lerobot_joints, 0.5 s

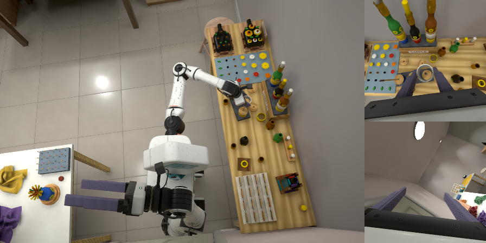R joints 156 -3 -15 31 10 69 -121, -105 -147 1023, -97 8 24, -20 36 -91, 128. L joints 100 87 -81 121 -100 87 47, 446 426 237, 44 11 -89, 24 -97 0, 54. Torso joints 310. Base. Camera 224 -209 1694, -10 33 -94, 99 0 -10
{"right_j1.pos": 156.1, "right_j2.pos": -3.2, "right_j3.pos": -14.9, "right_j4.pos": 31.0, "right_j5.pos": 10.1, "right_j6.pos": 69.1, "right_j7.pos": -120.5, "right_grip.pos": 100, "left_j1.pos": 99.6, "left_j2.pos": 86.5, "left_j3.pos": -81.3, "left_j4.pos": 120.8, "left_j5.pos": -100.1, "left_j6.pos": 87.5, "left_j7.pos": 47.2, "left_grip.pos": 42, "t1.pos": 310.5, "forward.pos": 0.0, "left.pos": 0.0, "turn_left.pos": 0.0}

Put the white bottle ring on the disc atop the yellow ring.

{"right_j1.pos": 156.1, "right_j2.pos": -3.2, "right_j3.pos": -14.9, "right_j4.pos": 31.0, "right_j5.pos": 10.1, "right_j6.pos": 69.1, "right_j7.pos": -120.5, "right_grip.pos": 100, "left_j1.pos": 87.6, "left_j2.pos": 89.2, "left_j3.pos": -88.6, "left_j4.pos": 123.7, "left_j5.pos": -111.7, "left_j6.pos": 71.8, "left_j7.pos": 51.9, "left_grip.pos": 34, "t1.pos": 310.5, "forward.pos": 0.0, "left.pos": 0.0, "turn_left.pos": 0.0}
